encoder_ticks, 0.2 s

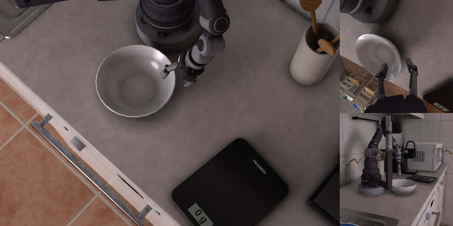R joints -32 28 -9 117 19 47 24, 203 11 1017, -9 -36 -93, 23 90 -38, 46. Camera 666 5 1994, -36 -1 -93, 5 100 -3
1689,2364,1942,3383,2270,2585,2322,46

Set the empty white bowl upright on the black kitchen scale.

1699,2429,1951,3420,2245,2472,2317,37
